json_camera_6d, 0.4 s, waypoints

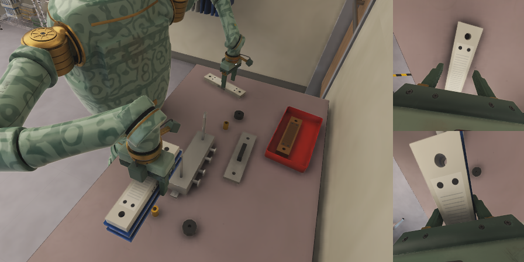R -109 127 597, -5 69 72, 91 32 -25, 59. L 158 -245 1239, -4 69 72, -65 53 -55, 70. Base. Camera 752, 5 -70 -72
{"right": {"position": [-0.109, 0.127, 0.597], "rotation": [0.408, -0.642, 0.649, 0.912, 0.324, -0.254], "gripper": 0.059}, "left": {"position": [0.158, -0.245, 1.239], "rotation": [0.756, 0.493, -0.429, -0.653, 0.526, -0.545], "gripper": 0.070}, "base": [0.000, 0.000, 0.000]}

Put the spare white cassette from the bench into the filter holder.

{"right": {"position": [-0.109, 0.126, 0.597], "rotation": [0.408, -0.641, 0.650, 0.912, 0.324, -0.253], "gripper": 0.050}, "left": {"position": [0.159, -0.224, 1.256], "rotation": [0.751, 0.499, -0.431, -0.658, 0.516, -0.549], "gripper": 0.070}, "base": [0.000, 0.000, 0.000]}
